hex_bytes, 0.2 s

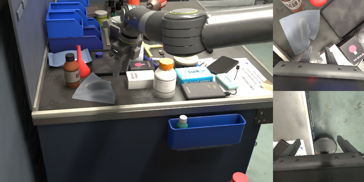R 548 503 1228, 0 100 0, 99 0 15, 110. L -41 527 927, -20 97 14, 59 0 81, 39. Camera 1496, 1 55 84, 100 -3 0

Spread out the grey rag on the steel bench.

8008008008008008000008A67F287A7D37D18A5AFA
